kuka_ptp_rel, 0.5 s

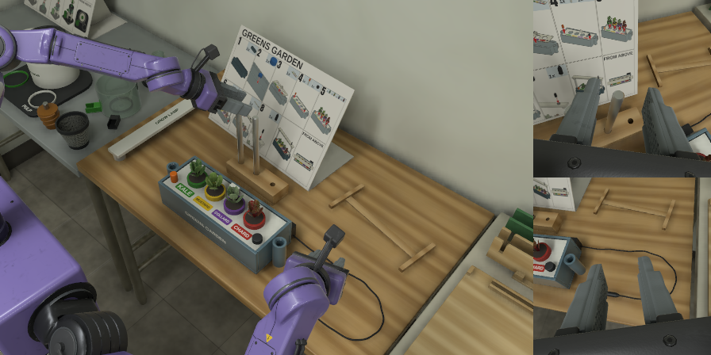R joints 134 107 81 120 76 88 -31, 453 -426 308, 73 30 -62, 37 -93 0, 32. L joints 141 18 44 92 95 26 39, 659 24 289, 73 -38 -57, -46 -89 0, 43. Torso joints 648. Base. Camera -16 -757 1133, 47 49 -73, 72 -70 0

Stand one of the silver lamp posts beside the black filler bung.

R: PTP_REL {A1 -0.02, A2 0.03, A3 -0.06, A4 -0.09, A5 0.05, A6 -0.05, A7 -0.10}
L: PTP_REL {A1 -0.82, A2 -1.66, A3 -1.19, A4 -0.38, A5 -2.38, A6 -1.36, A7 4.23}
